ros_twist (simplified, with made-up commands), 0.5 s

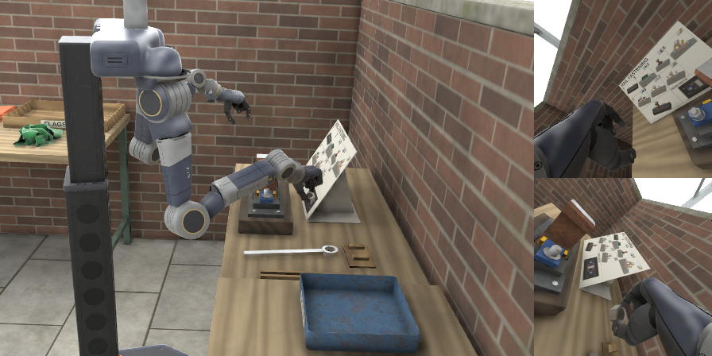R 533 -49 175, 41 14 -90, 58 72 37, 14, tips 15 26 124, 15 66 125, 7 45 63, -11 42 56, -22 41 51. L 421 441 292, 34 23 -91, -94 4 -34, 26, tips 15 -18 124, 15 -75 125, 6 -44 74, -10 -40 66, -21 -39 60. Base. Camera -33 -1515 820, 26 90 -36, 96 -26 5

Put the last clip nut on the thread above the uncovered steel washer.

right_twist: {linear: {x: -0.096, y: 0.202, z: -0.006}, angular: {x: -0.27, y: 0.11, z: 0.37}}
right_gripper: {position: 0.000}
right_thumb: {thumb_x: 0.000, thumb_y: 0.000, thumb_z: 0.000}
right_index: {index_x: 0.000, index_y: 0.000, index_z: 0.000}
right_middle: {middle_x: 0.000, middle_y: 0.000, middle_z: 0.000}
right_ring: {ring_x: 0.000, ring_y: 0.000, ring_z: 0.000}
right_little: {little_x: 0.000, little_y: 0.000, little_z: 0.000}
left_twist: {linear: {x: 0.000, y: 0.000, z: 0.000}, angular: {x: 0.00, y: 0.00, z: 0.00}}
left_gripper: {position: 0.027}
left_thumb: {thumb_x: 0.000, thumb_y: 0.000, thumb_z: 0.000}
left_index: {index_x: 0.000, index_y: 0.000, index_z: 0.000}
left_middle: {middle_x: 0.000, middle_y: 0.000, middle_z: 0.000}
left_ring: {ring_x: 0.000, ring_y: 0.000, ring_z: 0.000}
left_little: {little_x: 0.000, little_y: 0.000, little_z: 0.000}
cmd_vel: {linear: {x: 0.000, y: 0.000}, angular: {z: 0.000}}
